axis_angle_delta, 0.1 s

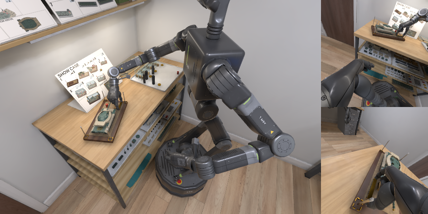R 481 -143 45, -13 4 -99, 23 97 1, 42, tips 15 7 124, 15 84 125, 7 45 63, -10 43 56, -22 42 51. L 153 258 54, -21 -72 -66, -97 9 21, 96, tips 15 12 123, 21 -106 124, 4 -106 125, -13 -107 122, -28 -104 102. Base. Camera 304 679 804, -9 -71 -70, -99 12 1

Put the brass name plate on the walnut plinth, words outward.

right position: -0.1 0.0 -0.2; rotation: 0.44 0.47 0.77 0.1; gripper: 2.7; thumb: 0.2 3.2 -0.5; index: 0.3 -3.1 -0.6; middle: 0.0 0.0 0.0; ring: 0.0 0.0 0.0; little: 0.0 0.0 0.0
left position: 0.0 0.0 0.0
base: 0.0 0.0 0.0
